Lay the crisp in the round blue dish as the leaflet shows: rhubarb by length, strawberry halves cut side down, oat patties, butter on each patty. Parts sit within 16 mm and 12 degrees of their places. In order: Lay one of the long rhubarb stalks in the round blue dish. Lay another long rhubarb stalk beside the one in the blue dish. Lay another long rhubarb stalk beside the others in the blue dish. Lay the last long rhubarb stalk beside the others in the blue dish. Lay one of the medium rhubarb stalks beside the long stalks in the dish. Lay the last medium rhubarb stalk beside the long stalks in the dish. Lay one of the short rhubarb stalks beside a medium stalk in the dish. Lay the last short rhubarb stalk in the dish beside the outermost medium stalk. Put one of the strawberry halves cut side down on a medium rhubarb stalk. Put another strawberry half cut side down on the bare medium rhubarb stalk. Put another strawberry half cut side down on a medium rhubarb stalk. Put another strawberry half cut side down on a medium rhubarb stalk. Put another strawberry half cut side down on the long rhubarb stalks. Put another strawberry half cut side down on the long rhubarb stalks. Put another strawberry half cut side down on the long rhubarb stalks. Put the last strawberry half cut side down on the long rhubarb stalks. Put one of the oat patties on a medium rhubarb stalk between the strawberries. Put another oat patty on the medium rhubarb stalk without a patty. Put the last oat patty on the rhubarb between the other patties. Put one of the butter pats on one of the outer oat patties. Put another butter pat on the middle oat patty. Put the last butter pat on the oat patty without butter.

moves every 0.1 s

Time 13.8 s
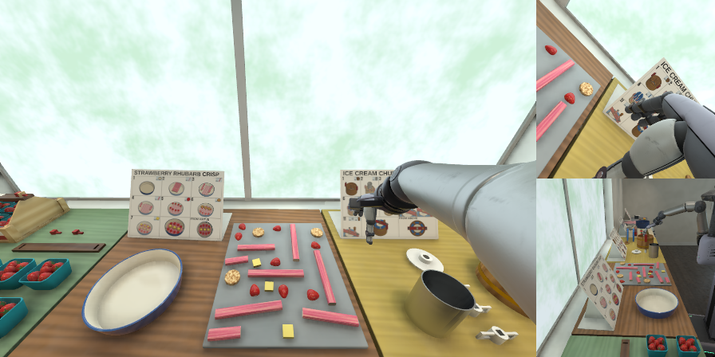C527 R561577336500600500517500599080t513490603i518589604m503590605r489590602e532516245 E509527

R499499500
R499497500
R499490500e500491500
R499481500e500482500
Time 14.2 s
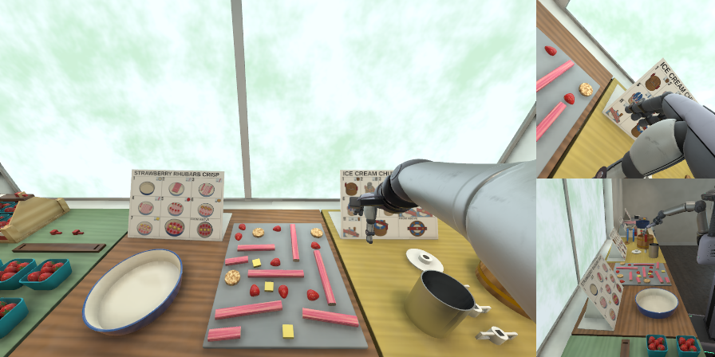C527 R561577336500600500517500599080t513490603i518589604m503590605r489590602e532516245 E509527

R499474499e500475500
R499473499e500473500
R499477499e500475500
hold
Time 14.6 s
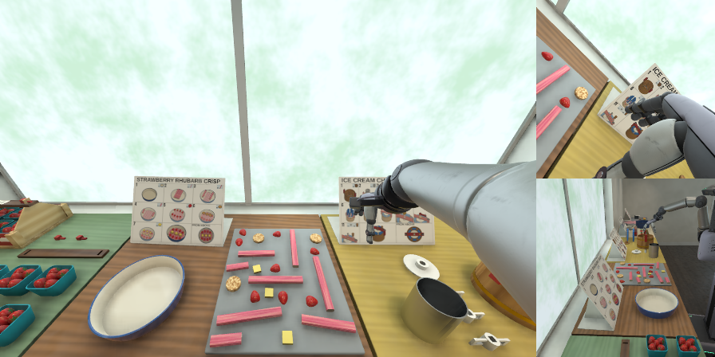C527 R561577335500600500517500599080t513490603i518589604m503590605r489590602e532516245 E509527

R499493500
hold
hold
hold
B500500501
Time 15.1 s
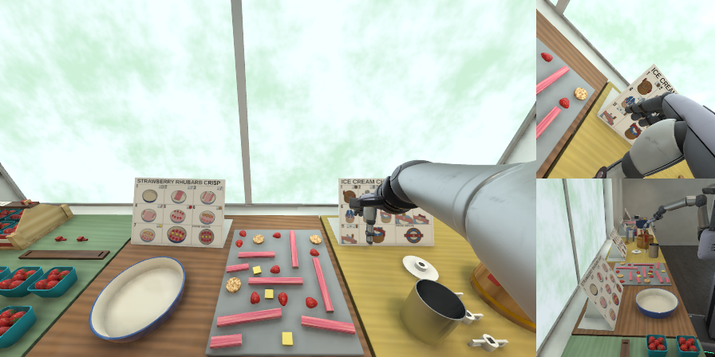C527 R561577335500600500517500599080t513490603i518589604m503590605r489590602e532516245 E509527

B502502507
B506507519
B510511533
B513516546
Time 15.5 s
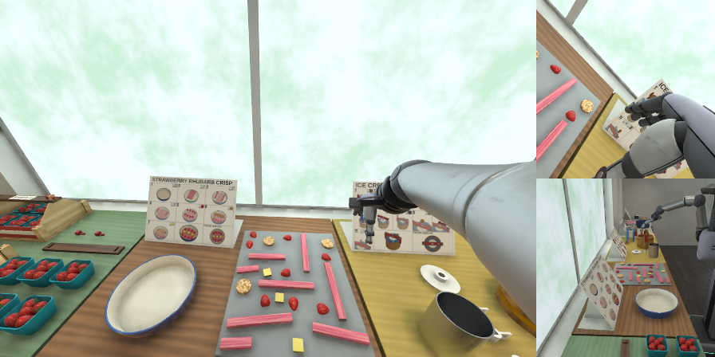C527 R561577336500600500517500599080t513490603i518589604m503590605r489590602e533516244 E509527

B516519557
B519522565
B520524570
B520526573
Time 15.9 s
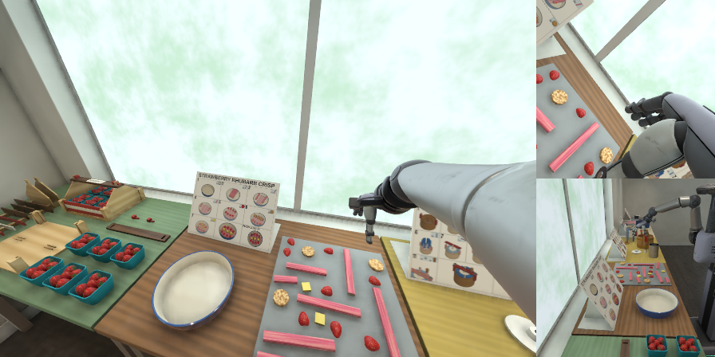C527 R561577335500600500517500599080t513490603i518589604m503590605r489590602e533516243 E509527

B520526574
B520524571
B518522566
B516520558
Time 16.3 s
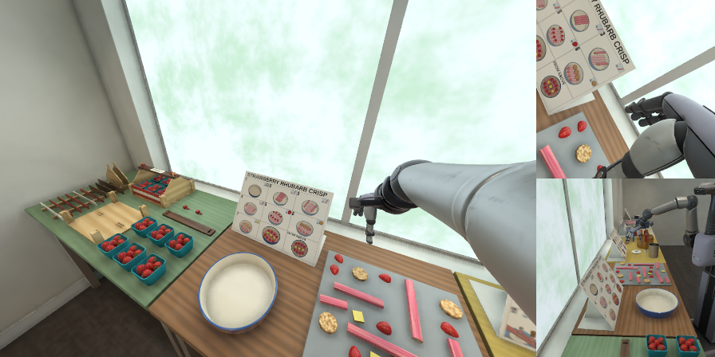C527 R561577335500600500517500599080t513490603i518589604m503590605r489590602e534516243 E509527

B513516547
B510511535
B506507522
hold
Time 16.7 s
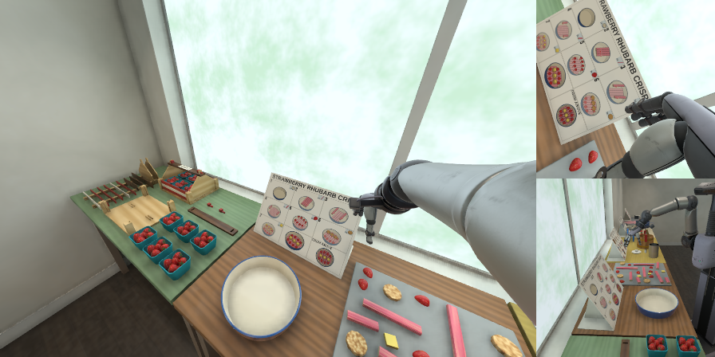C527 R561577335500600500517500599080t513490603i518589604m503590605r489590602e533516245 E509527

hold
B500500500
E500492
E494479
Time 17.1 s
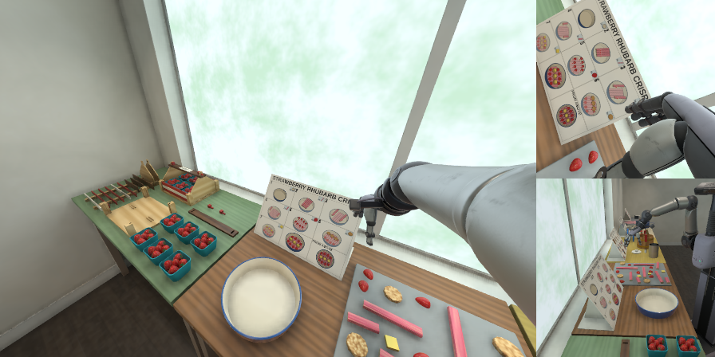C526 R561577335500600500516500599080t513490603i518589604m503590605r489590602e532516245 E509526

E463481
E424487
E387495
E362498
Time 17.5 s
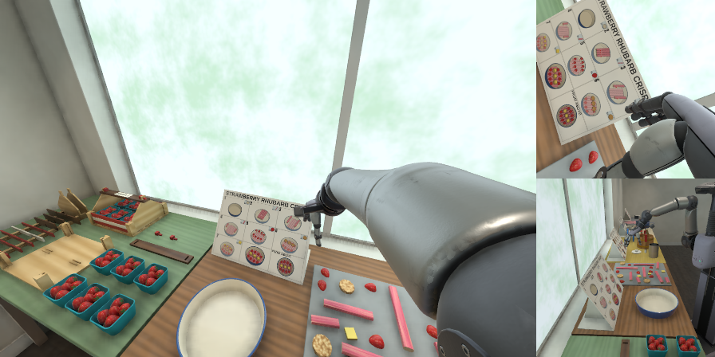C523 R522579349500600500483500599080t513490603i518589604m503590605r489590602e524517254 E490523

E398550
E442599
E480632
E494632
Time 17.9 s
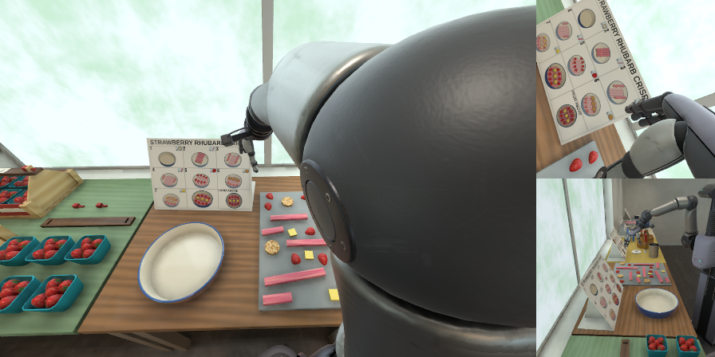C546 R487570353500600500457500590080t513490603i518589604m503590605r489590602e515508263 E474546

E498613
E499585
E500551
hold
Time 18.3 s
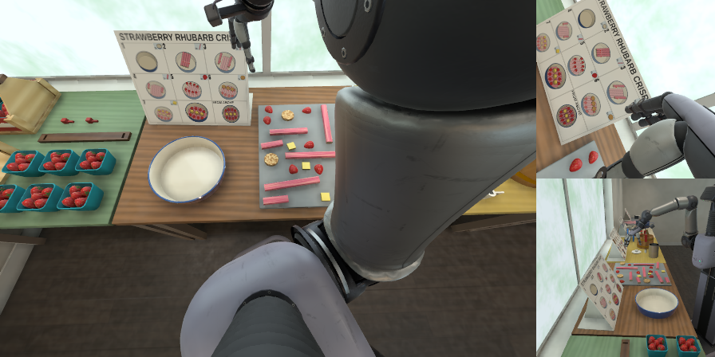C566 R487563359500600500457500590080t513490603i518589604m503590605r489590602e515502268 E474566

hold
hold
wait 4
Ri499500500m500496500r500499500
Ri498500500m500476497r500485501
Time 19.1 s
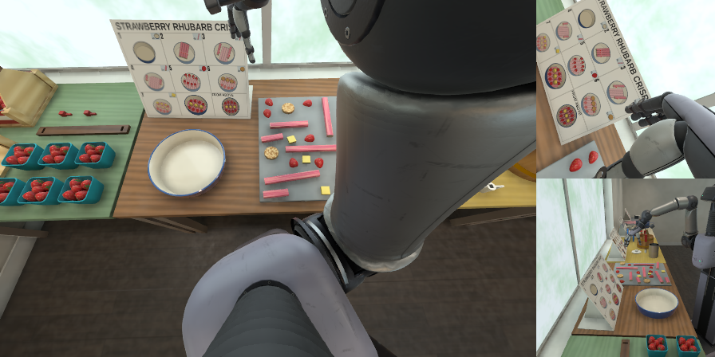C567 R487563359500600500457500590080t513490603i518589604m503589605r489590602e515501269 E474567

Ri496500500m501455480r500459492
Ri496500500m502456466r502448467
Rm501474463r502464457
Rr502486467
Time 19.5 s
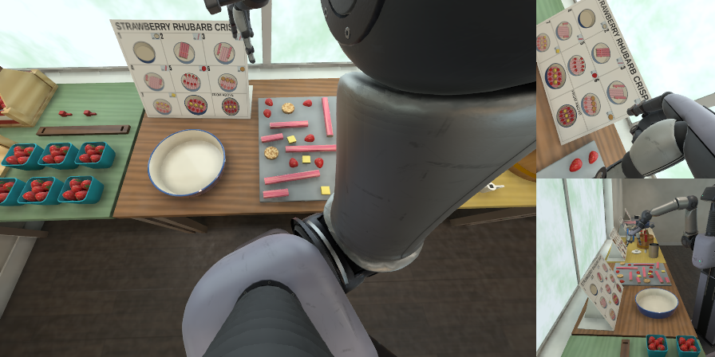C567 R487563359500600500457500590061t513490603i513588604m505538573r491535573e515501269 E474567

hold
Rm500499497r500499494
R500500500t500503501i500497501r500500496
R508500501500498500500t500511501i500488501m500500499
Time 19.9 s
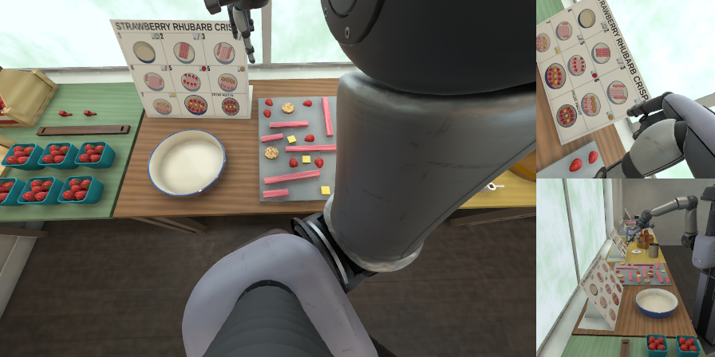C567 R487563359500600500457500590059t513490603i513587605m505536563r491533557e515501269 E474567

R519500504500495500500t500511501i500488501e513498506
R537501508500490500500t500512500i500490499e524497511
R552503512500485500500t500511500i500490500e536497517
R563506514500482500500t500511500i500496500e549499523
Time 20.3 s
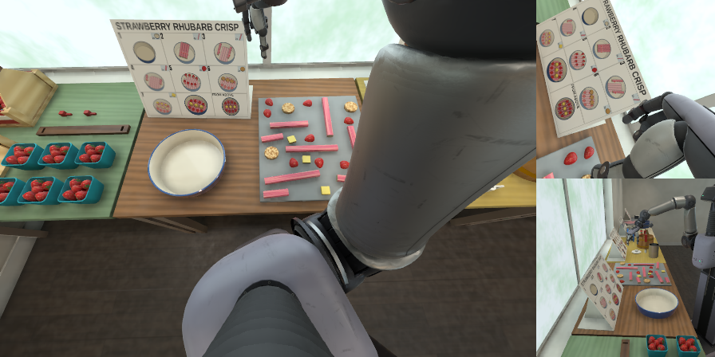C567 R497563361500600500449500586036t513505605i513572605m505537562r492534556e522500272 E474567

R568509515500480500500t500505500i500495500e557503526
R570514515500480500500t500503500i500496500
R569519515500479500500t500503500
R567525515500479499500t500506499i500493499r500500499
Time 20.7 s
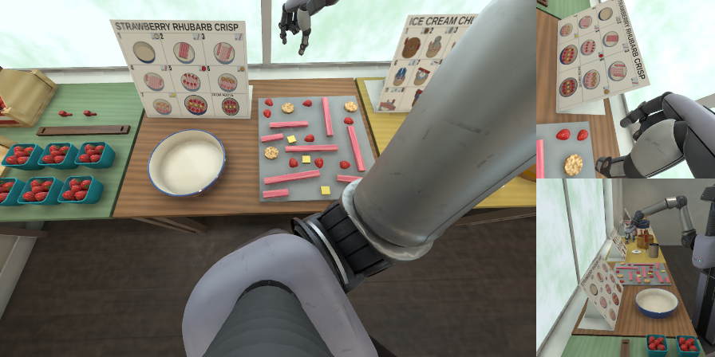C567 R519567366499600500431500572027t513511605i513566606m505537562r492534556e541502281 E474567

R565530514501480499500t500501500i499500500r500500499
R561536513501480499500i500501500r500501500
R557541512500480500500r500500501
R552548511500480500500i500501500
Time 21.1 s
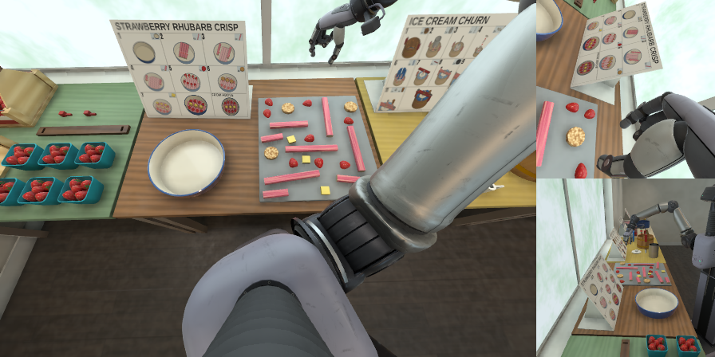C567 R539578371500600500416500554025t513513605i513565605m505537562r492534555e558512290 E474567

R547554510500480500500e532543533
R540560509500480500500
R534563507500480499500
R527567505500480499500
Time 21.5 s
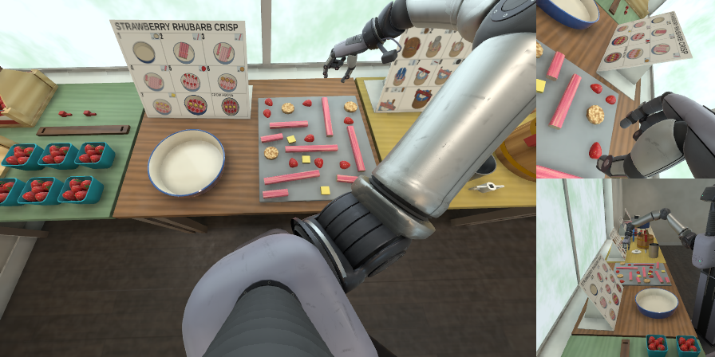C567 R553597374500600500406500533026t513513605i513565605m505537562r492534556e568526301 E474567

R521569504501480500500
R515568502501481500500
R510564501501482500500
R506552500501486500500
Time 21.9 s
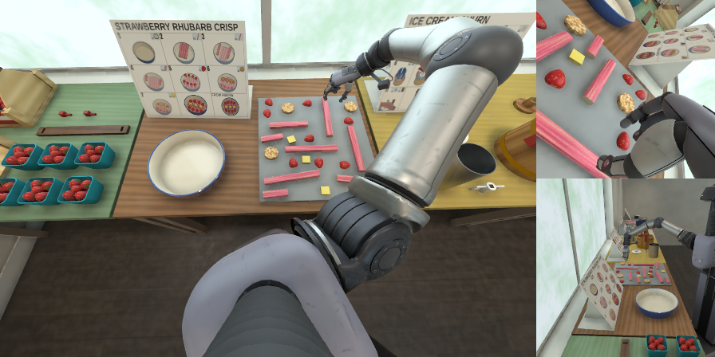C567 R559619376500600500401500511026t513513605i513565605m505537562r492534556e571544310 E474567

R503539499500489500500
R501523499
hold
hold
